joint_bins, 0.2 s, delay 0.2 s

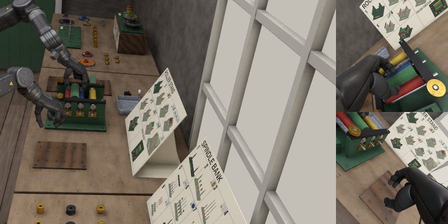R joints 128 73 -101 120 84 -66 33, 495 -279 112, 0 0 -100, 96 29 1, 36, tips 15 21 124, 24 72 125, 6 73 125, -10 40 66, -21 39 59. L joints 132 14 -108 90 82 -71 78, 584 -7 135, 0 1 -100, -100 1 0, 37, tips 15 -21 125, 23 -73 125, 6 -73 125, -10 -41 65, -22 -39 58. Torso joints 147. Base. Camera 559 -1701 918, 22 87 -45, 97 -17 15

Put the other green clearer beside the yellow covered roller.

128 128 128 128 128 128 128 95 128 128 128 128 128 128 128 128 128 128 128 128 128 128 128 128 144 129 131 128 128 115 100 128 128 128 128 128 128 128 128 128 128 128 128 128 128 128 128 128 128 128
